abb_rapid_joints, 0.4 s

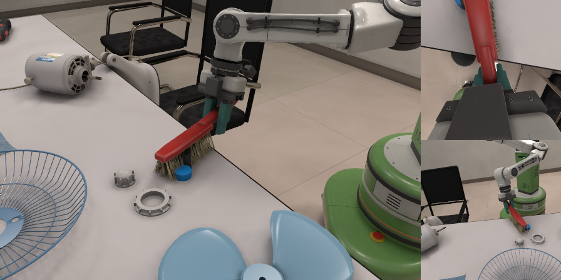R joints -110 68 99 108 -50 -81 -66, 603 368 34, 13 28 -95, 91 -42 0, 26. Torso joints 370. Camera 488 1099 469, 14 -83 -54, -99 -17 0
MoveAbsJ [-110.4,68.2,99.1,108.5,-50.0,-81.3,-66.5], vmax, fine, tool0;
g_MoveTo 26.1;
Set_torso [369.7];

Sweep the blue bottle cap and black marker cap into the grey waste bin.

MoveAbsJ [-118.4,69.0,100.3,110.1,-50.4,-79.6,-63.7], vmax, fine, tool0;
g_MoveTo 0.0;
